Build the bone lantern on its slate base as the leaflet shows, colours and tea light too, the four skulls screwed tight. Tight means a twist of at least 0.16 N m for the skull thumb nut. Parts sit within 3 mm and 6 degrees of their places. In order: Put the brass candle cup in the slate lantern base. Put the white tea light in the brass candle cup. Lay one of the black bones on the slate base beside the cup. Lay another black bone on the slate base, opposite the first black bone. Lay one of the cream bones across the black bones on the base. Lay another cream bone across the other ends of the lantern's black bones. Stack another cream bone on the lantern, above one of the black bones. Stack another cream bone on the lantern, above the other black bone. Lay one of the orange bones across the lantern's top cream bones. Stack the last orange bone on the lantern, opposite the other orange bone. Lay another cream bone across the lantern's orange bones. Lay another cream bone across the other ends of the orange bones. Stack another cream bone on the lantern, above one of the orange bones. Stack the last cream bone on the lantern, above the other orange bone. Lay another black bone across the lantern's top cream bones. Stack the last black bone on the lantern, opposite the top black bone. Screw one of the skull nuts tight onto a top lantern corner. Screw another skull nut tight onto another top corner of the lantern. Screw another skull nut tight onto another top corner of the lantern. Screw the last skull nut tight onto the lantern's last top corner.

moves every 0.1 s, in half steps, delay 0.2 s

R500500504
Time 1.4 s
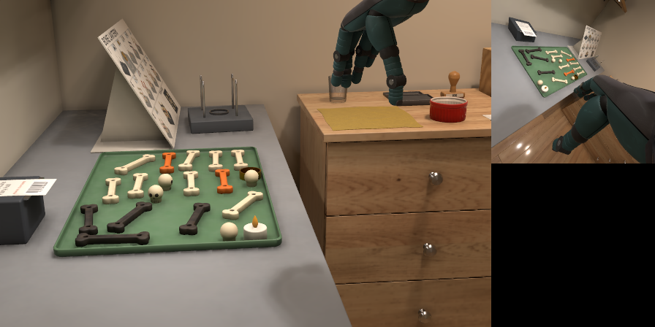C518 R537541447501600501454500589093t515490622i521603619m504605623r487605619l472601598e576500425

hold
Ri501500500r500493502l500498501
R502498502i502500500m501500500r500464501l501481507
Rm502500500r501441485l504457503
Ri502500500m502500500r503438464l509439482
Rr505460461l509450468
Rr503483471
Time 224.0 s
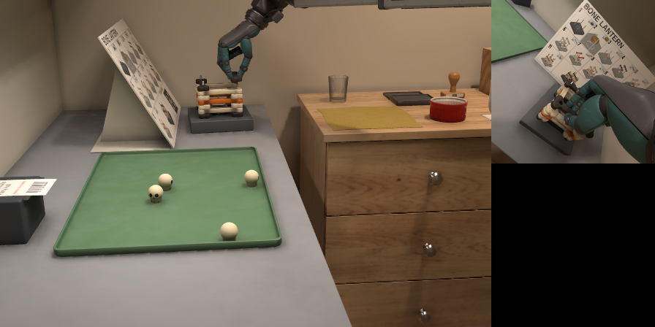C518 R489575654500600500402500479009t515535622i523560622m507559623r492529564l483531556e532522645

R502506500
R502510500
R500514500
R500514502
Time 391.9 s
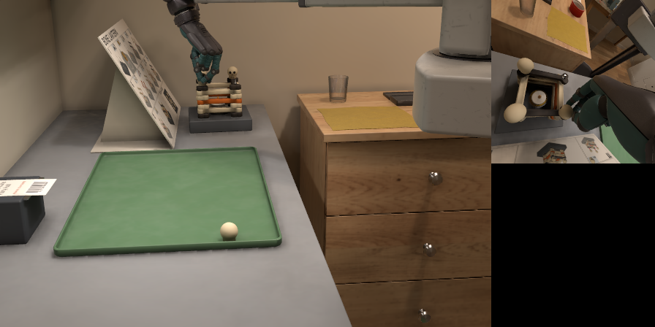C518 R470574644480597510588523457000t505547618i523562623m505557621r492529566l483531557e473517632

R500500508t507471504i501510500m501511501
Rt511477503i500504501r500501503l500501502
Rt509491501i500501500r500501502l500501505
Rt504502500
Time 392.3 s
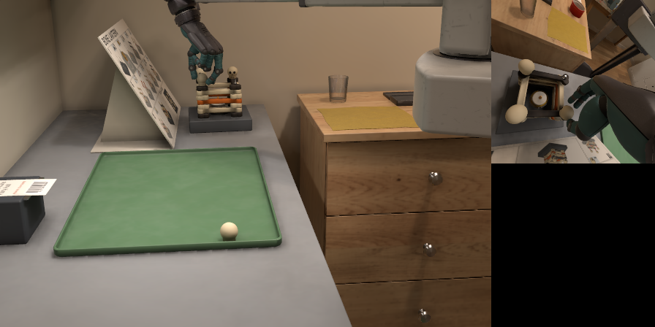C518 R470574645479597510588523457041t512518621i524574623m506573623r491531577l482532566e473517632

Rt501507500l500500502
Rt499506500l500500501
hold
hold
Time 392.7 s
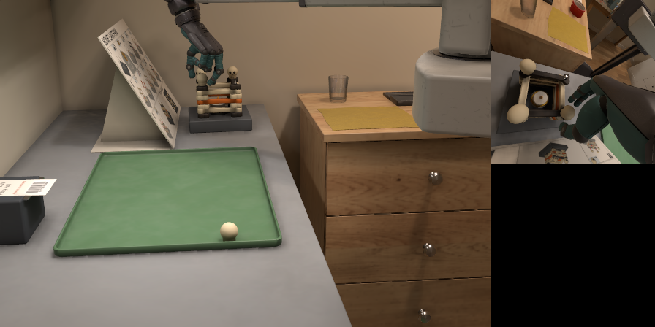C518 R470574645479597510588523457039t516520622i523574623m507574623r491532579l482532570e473517632

R498500506500458500500
R496500510502416500500
R496500508502396500500
R498500504502400500500t500501500i500497500m500499500
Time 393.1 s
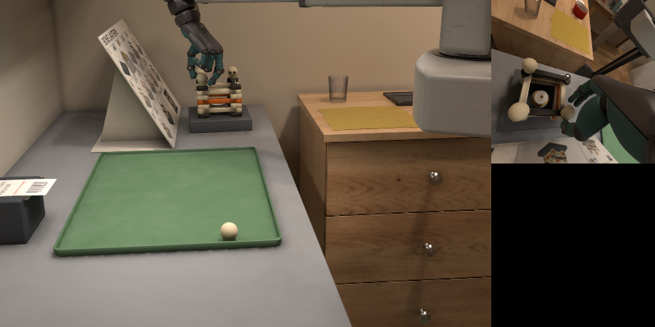C518 R469574645478597505594523476038t515521622i523574623m507574623r491532579l482532570e473517629

R500500502502438500500t500505500i500493500m500496500
R500500502502478500500
R500500502t500505500i500493500m500496500
Rt499505500i500493500m500496501
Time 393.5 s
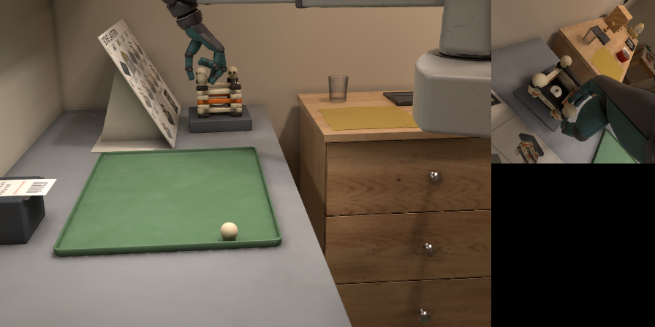C518 R469574646478597493593523530030t516524622i523568623m507571623r491532579l482532570e475517622

Ri500498500m500496501
Rt500505500m500495500
Rt500500499m500494500
Rm500494500
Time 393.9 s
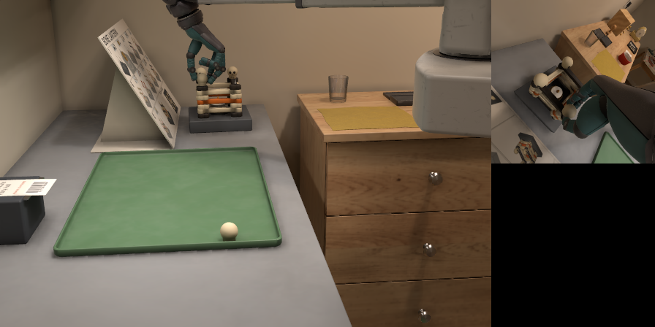C518 R469574646478597493593523530023t515528622i524566623m507567623r491532579l482532570e475517622

Rt501507498i500493499m500497499r500500499
Rt502519494i499487497m499491495r500499496l501499498
Rt503530488i498482495m499486492l501499496
R498500500500506500500t504531486i497482495m499484492r500499496l502499496
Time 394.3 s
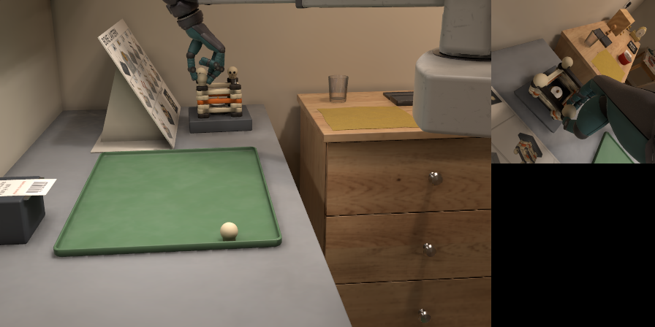C518 R469574646478597493593523530019t515530622i524564623m506564623r491531577l482532569e476517622

R500500500500528500500r500499496l502500496
R500500498498554500500i496482495r500499496l502500496
R500500498498568498500r500499496l501499496
R498498496498566498500t508530487r500499496l500499496
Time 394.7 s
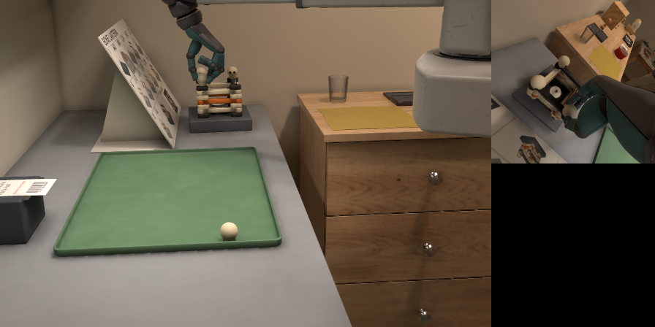C518 R469575646477597499597523504017t511531621i524563623m507564623r491530573l484531563e474517625

R498498496498542500500t511530487r500499496l500499496
Rt514529487r500499496
R500500498500502500500t515529487r500499496l500500498
Rt516529487r500500496
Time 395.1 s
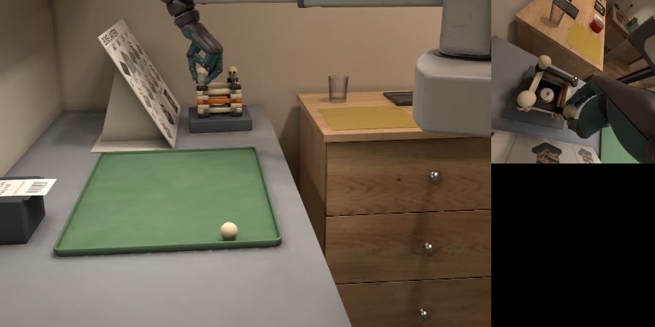C518 R469575646478597504595523480016t507532621i524563623m507564623r491529569l484530559e473517630

Rt513523491i497487496m499487495r500500497
Rt504508498i499496499m500496499r500500501
Rt499500500i500501500m500501500l500500501
Rt500499500
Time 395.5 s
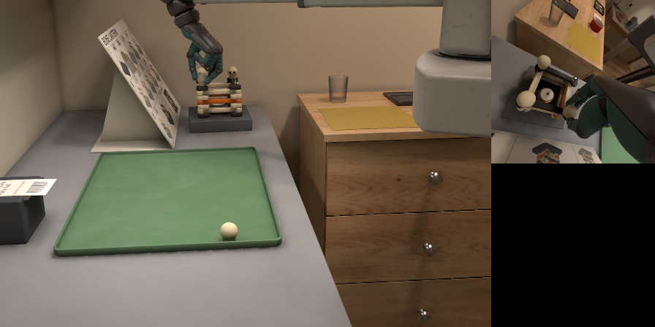C518 R469574646478597505595523480018t507531621i525564623m507564623r492528568l483530558e473517630

Rm500501500
Rt500499500i499500500m500501500
Rt500497500i499502500m500503500
Rt503493500i499507500m500506500r500501503l500500503
Rt505491500i499511499m500509500r500502505l500499505
Rt506493501i500508500r500502506l500501508
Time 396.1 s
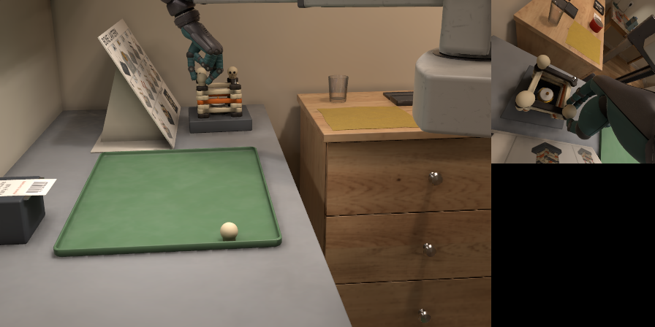C518 R469575646478597505595523480029t508525621i524569623m507570623r492529570l483530560e473517629

Rt505497501i500503500m500503500r500502506l500501507
Rr500501503
Rr500501502
Rr500500501l500501502
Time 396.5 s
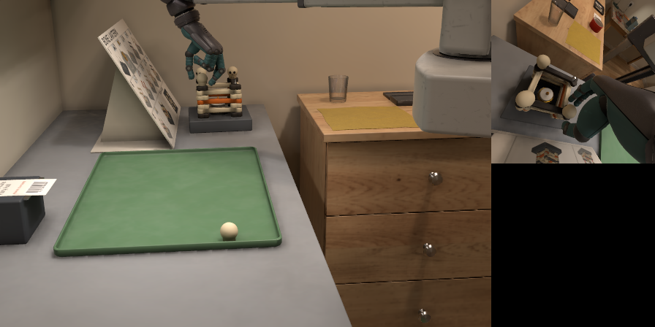C518 R469575646478597505595523480038t514521622i524574623m507574623r492531577l483531567e473517629

Rt501500500
Rl500501502
Rl500501502
R500494500
R500472498l499501502
R500450494t500501500i500499500m500499500
R502446480500494500500
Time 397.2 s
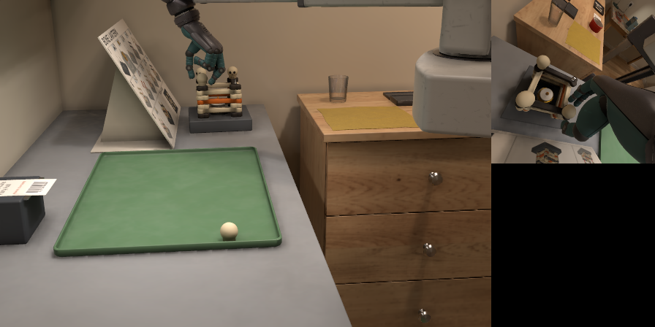C518 R469572645478597505595523480038t515521622i524574623m507574623r492531578l482532570e473515629

R503456462500488500500
R509482432500480500500
R510502406500472500500
R514516386500466500500
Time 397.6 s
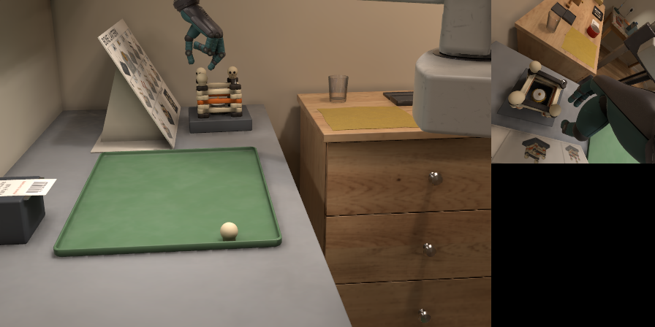C518 R471564634477597502597523491037t515521622i524573623m507573623r492531578l481532571e474508620

R514522376500464498500
R514524374500462498500
R514524372498462500500
R514524372498462500500
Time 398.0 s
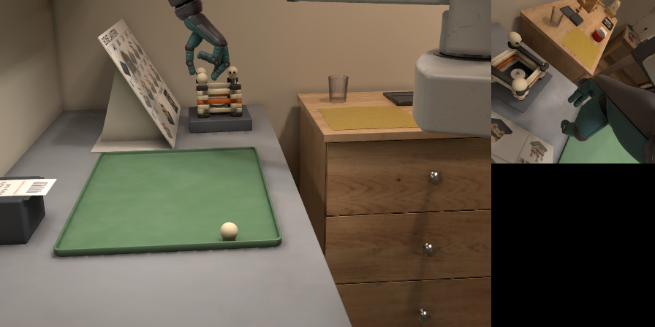C518 R473567611478597498596523514037t515522622i524573623m507573623r492531578l481532571e480511593

R514522370498462500500
R514522372498462500500
R514522372498462498500
R512524372498462498500
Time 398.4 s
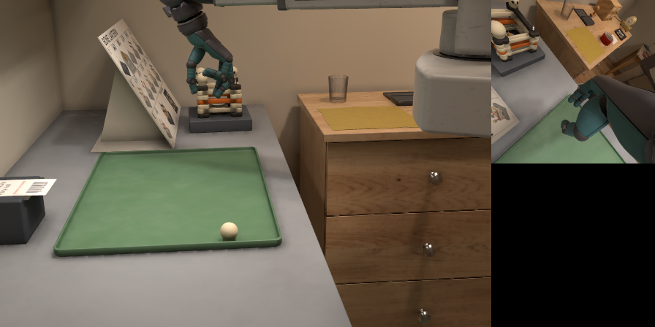C518 R477572583479597491589523540037t515522622i524573623m507573623r492531578l481532571e488515565

R512522374498462500500
R512522372498464500500
R512522372498464500500
R512522372498462500500
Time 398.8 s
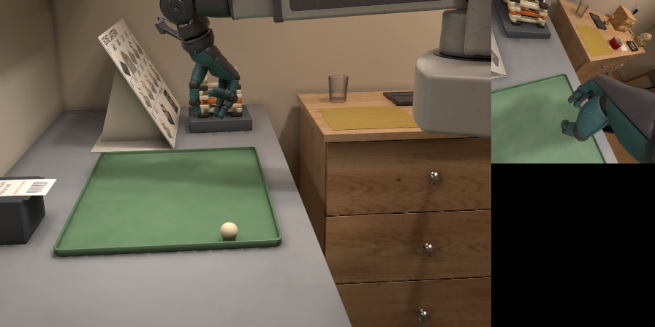C518 R480577555483598486574522563037t515522622i524573623m507573623r492531578l481532571e495519539

R514522372498462500500
R512522372498464500500
R512522372496464500500
R516522372496464498500
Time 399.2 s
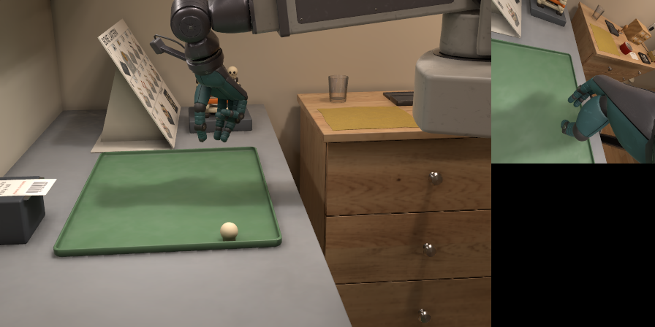C518 R483582524488598482551522583037t515522622i524573623m507573623r492531578l481532571e502523514

R518522372498462498500
R522520374498462500500
R526520378496464500500
R526522386496466500500
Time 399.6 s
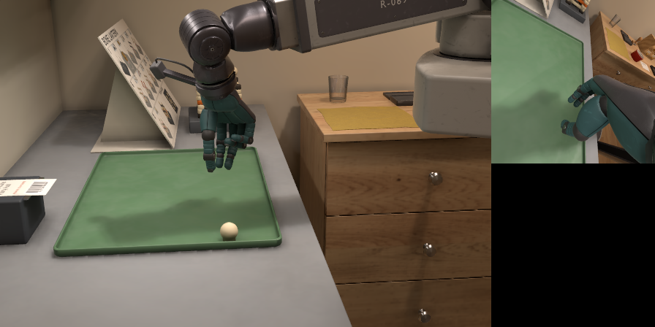C518 R488587496494598480526521594037t515522622i524573623m507573623r492531578l481532571e509527492

R522522398498468500500
R517522422498476500500
R511522448498484498500
R504516474
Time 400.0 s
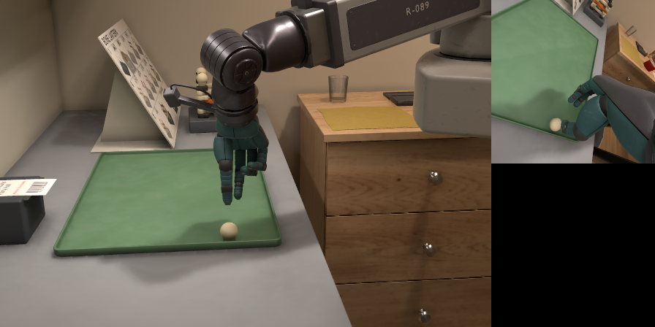C518 R493591478497598479508521597036t515522622i524573623m507573623r492531578l481532571e516530474

hold
R498500502498500500500
hold
R498500504
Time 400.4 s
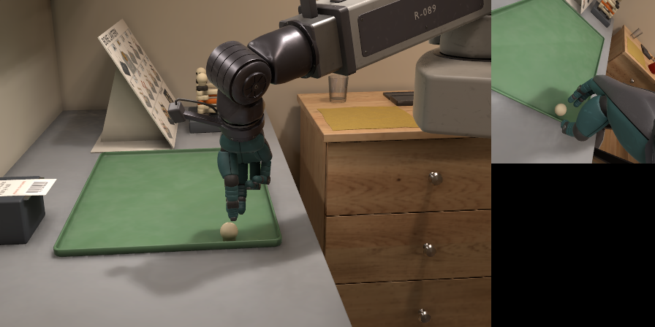C518 R494593474499598478505522597036t515522622i524573623m507573623r492531578l481532571e517532472

R492512504498500500500
R486524506
R488528506
R492524504
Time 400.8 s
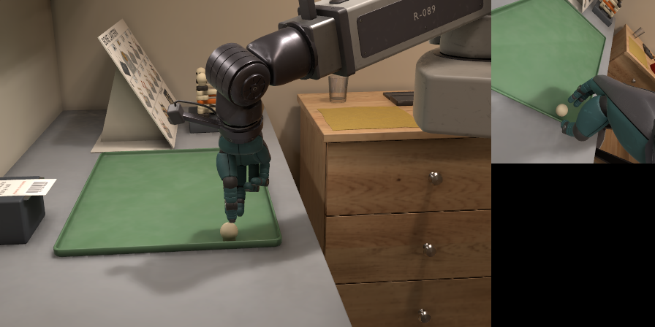C518 R492597475499597477505523597036t515522622i524573623m507573623r492531578l481532571e516534472

R496522504
R498520504
R498512502
hold
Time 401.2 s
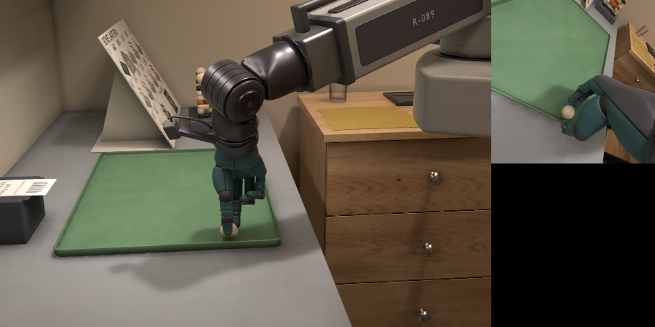C518 R491601475499597477505523597036t515522622i524573623m507573623r492531578l481532571e515538472

hold
Rt500504500i500495500m500496500
Rt500505500i500494500m500495500
Rt500505500i500494500m500495500
Rt500505500i500494500m500495500
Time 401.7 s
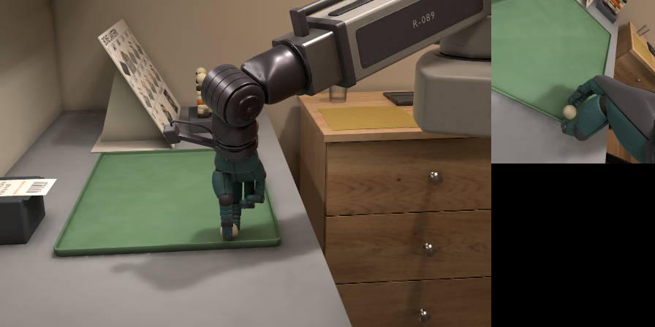C518 R491601475499597477505523597031t515524622i524570623m507570623r492531578l481532571e515539472

Rt500504500i500494500m500495500
Rt500504500i500494499m500495500
Rt500500499i500499500m500495500
Rt500505498i500497499m500499499l501500500
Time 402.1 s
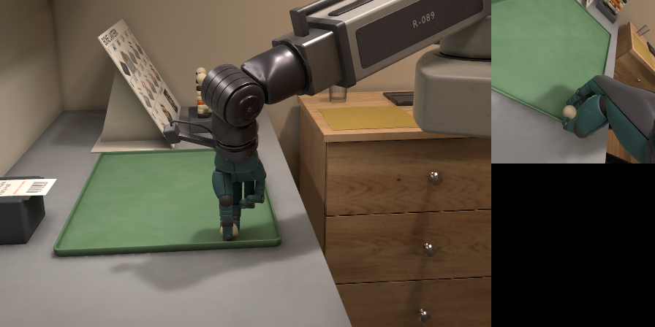C518 R491601475499597477505523597022t515527623i524564623m507565623r492531578l481532571e515539472

Rt501510497i499496499m499497498r500499497l501499497
Rt501512497i499495499r500499496l502499496
Rt501509498r500499496
Rr500499496l502499496
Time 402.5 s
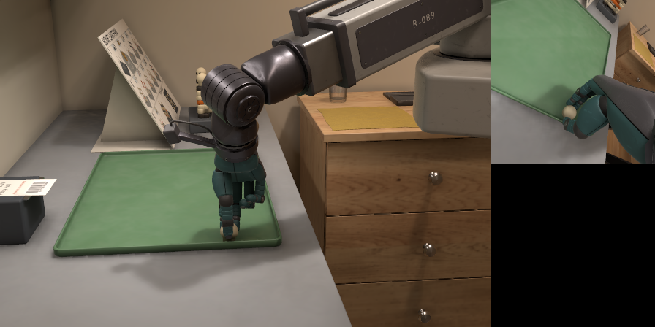C518 R491601475499597477505523597021t515528622i524564623m506565623r492530576l482532568e515539472

Ri499494499r500499496l501499496
Rr500499496
Rr500499496l501500496
Rr500499496
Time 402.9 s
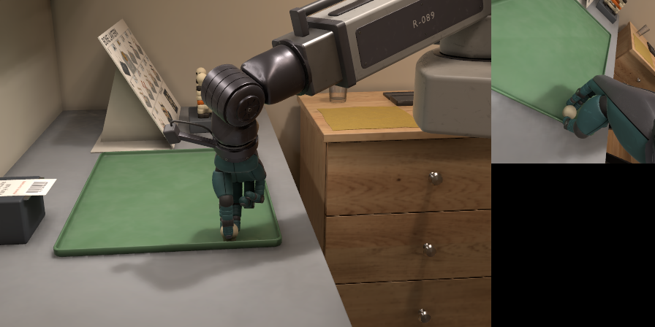C518 R491601475499597477505523597021t515529622i524564623m506565623r492529572l483530563e515539472

Rt502509498r500499496l501500497
R500498504m500496499r500499496l500500497
Rr500500496
hold
Rt501510497i499494499r500500497l500501499
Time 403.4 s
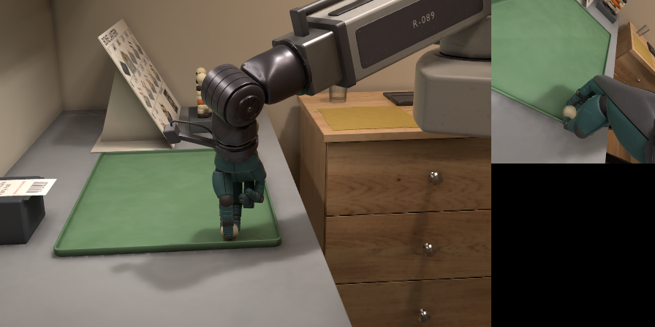C518 R491601475499597477505523597020t515528622i524564623m506564623r492528567l483530559e515538473

hold
R498496502t501511497r500500497
R496474506498496500500l501500500
R490452514498490500500
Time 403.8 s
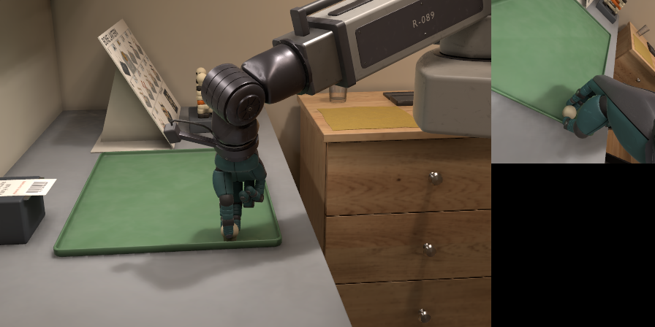C518 R491601475499597477505523597020t514528622i524563623m506564623r492528565l483531557e515538472

R475448532500474500500t502511497
R455460551500458500500
R439472569500444502500
R429476585500436502500
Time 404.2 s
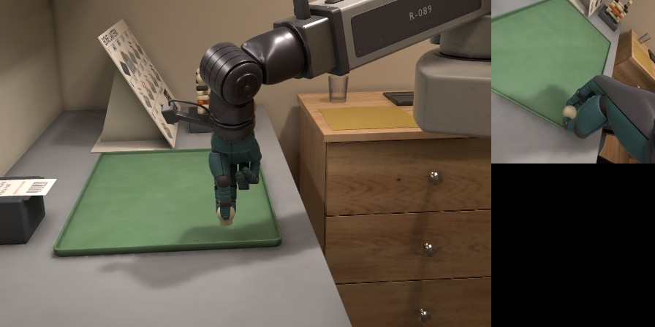C518 R488592479502597477492523597020t514528622i524563623m506564623r492528564l483531556e513530479

R426480597502432502500
R424480605502432502500
R432482613500434504500
R440482621500436504500
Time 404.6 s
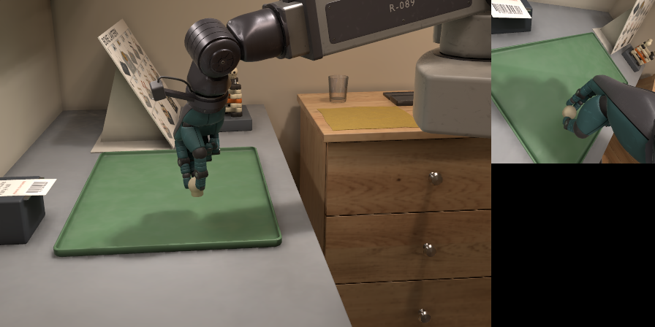C518 R473587497513597480449524583020t514528622i524563623m506564623r492528564l483531556e506527497

R454482627502440504500
R468482631502442504500
R484484634502442504500
R498484634502442502500
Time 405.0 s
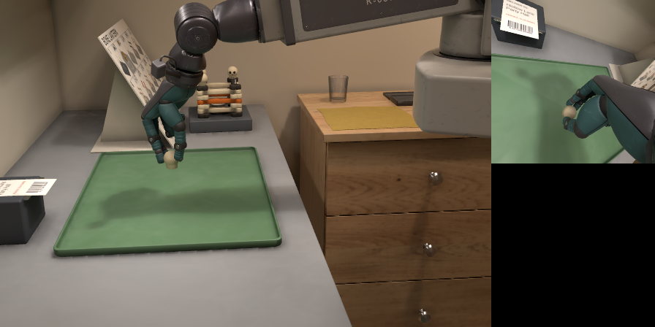C518 R463584522520597487418524552020t514528622i524563623m506564623r492528564l483531556e502524523

R512484632502442502500
R522484630502440502500
R530482629502438502500
R534482627502434500500
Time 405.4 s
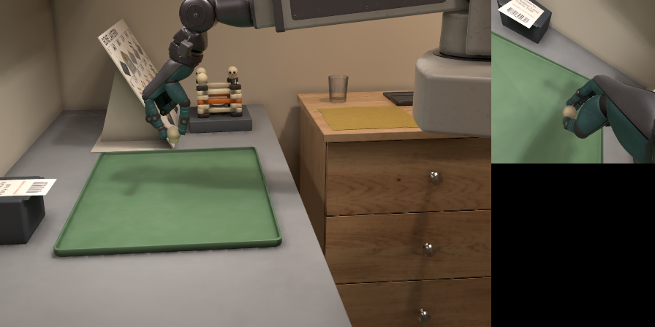C518 R463580550523597497403523512020t514528622i524563623m506564623r492528564l483531556e504521550

R536482623502432500500
R536482617502432500500
R534482613502432500500
R534482607502432498500
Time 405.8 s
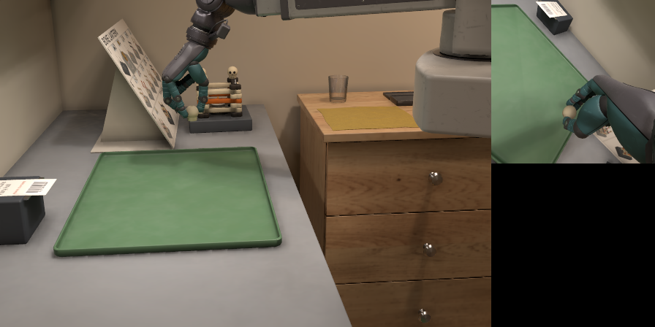C518 R471576577521598508409522466020t514528622i524563623m506564623r492528564l483531556e507518578

R532482603502432498500
R530482599502432498500
R528482596502432498500
R526482596502430498500
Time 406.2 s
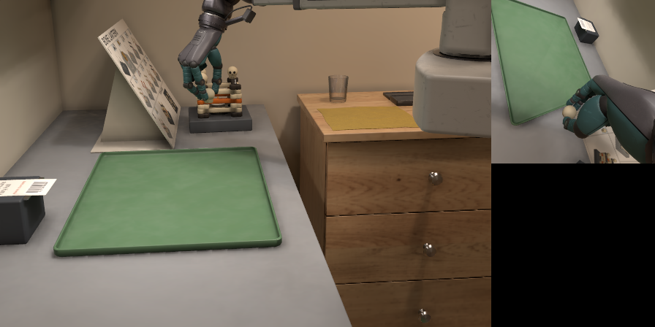C518 R478572600514598517436522427020t514528622i524563623m506564623r492528564l483531556e505515602

R526482594504432496500
R524482594504432496500
R524482590502432498500
R522486590502430498500
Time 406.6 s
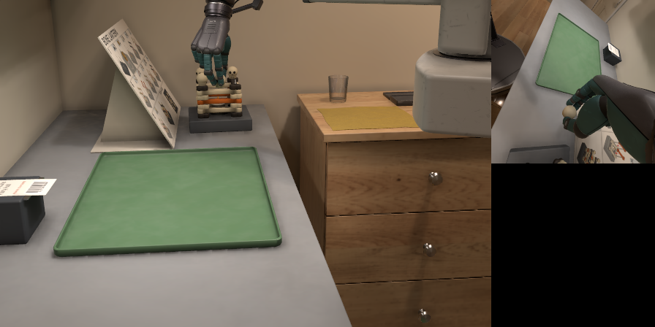C518 R483568620504597522479523405020t514528622i524563623m506564623r492528564l483531556e501511621

R522494590504432496500
R519502586504434496500
R515508572502444498500
R511508554502456498500
